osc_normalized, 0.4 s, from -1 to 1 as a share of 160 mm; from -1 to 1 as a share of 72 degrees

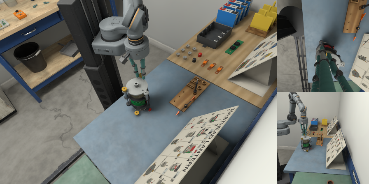R 294 -266 1019, 0 -1 -100, 96 27 0, 23. Base. Camera 512 -845 1667, -25 57 -78, 96 25 -12

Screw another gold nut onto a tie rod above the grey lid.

[0.000, -0.001, 0.005, 0.000, 0.000, 0.000, 0.46, 0.000, 0.000, 0.000]
